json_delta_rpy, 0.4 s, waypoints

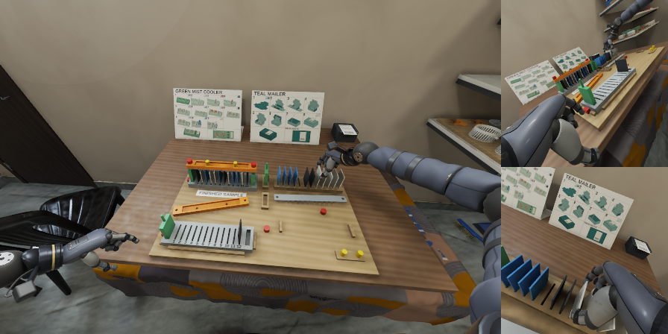R 644 -409 910, 9 31 -95, 97 -26 0, 33, tips 15 13 124, 15 79 125, 7 44 65, -10 41 57, -22 41 52. L 436 315 882, 2 -43 -90, -69 65 -32, 47, tips 15 -4 124, 15 -88 126, 6 -43 74, -10 -40 66, -22 -39 59. Base. Head -10 41. Camera 133 -15 1436, 74 -13 -66, -18 -98 0

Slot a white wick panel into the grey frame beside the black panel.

{"right": {"position": {"x": -3.7, "y": 3.6, "z": 87.4}, "grip": 0.19, "thumb": {"thumb_x": 0.9, "thumb_y": 12.4, "thumb_z": -1.2}, "index": {"index_x": 1.2, "index_y": -11.5, "index_z": -1.2}, "middle": {"middle_x": 0.0, "middle_y": 1.0, "middle_z": -1.9}, "ring": {"ring_x": -1.0, "ring_y": 0.9, "ring_z": -1.7}, "little": {"little_x": -0.1, "little_y": 1.3, "little_z": -1.6}}, "left": {"position": {"x": -0.2, "y": 0.1, "z": 0.1}, "grip": 0.49, "thumb": {"thumb_x": 0.0, "thumb_y": -0.1, "thumb_z": 0.0}, "index": {"index_x": 0.0, "index_y": -0.8, "index_z": 0.0}, "middle": {"middle_x": 0.0, "middle_y": -0.4, "middle_z": -0.5}, "ring": {"ring_x": 0.0, "ring_y": -0.1, "ring_z": -0.4}, "little": {"little_x": 0.2, "little_y": 0.0, "little_z": 0.0}}}
